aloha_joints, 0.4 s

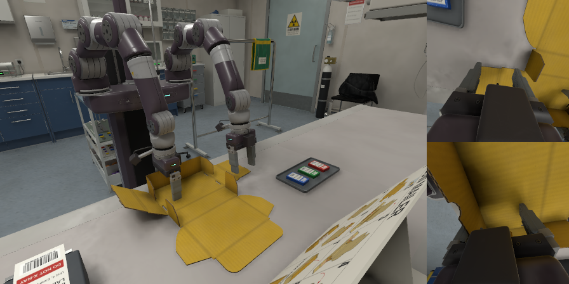R joints -12 55 25 80 1 21 -80, 466 -102 16, -1 0 -100, 100 2 -1, 91. L joints -6 56 22 67 -3 27 11, 561 138 56, 13 1 -99, 2 -100 -1, 70. Torso joints 706. Base. Camera 1037 -339 428, -74 55 -39, 60 80 -3
[-0.113, 0.979, 0.393, 1.166, -0.060, 0.478, 0.187, 0.74, -0.209, 0.955, 0.434, 1.399, 0.010, 0.363, -1.389, 0.97, 0.706, 0.000, 0.000, 0.000]

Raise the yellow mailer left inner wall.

[0.076, 0.910, 0.464, 1.294, -0.044, 0.457, -0.058, 0.74, -0.208, 1.005, 0.428, 1.361, 0.019, 0.381, -1.398, 0.96, 0.705, 0.000, 0.000, 0.000]
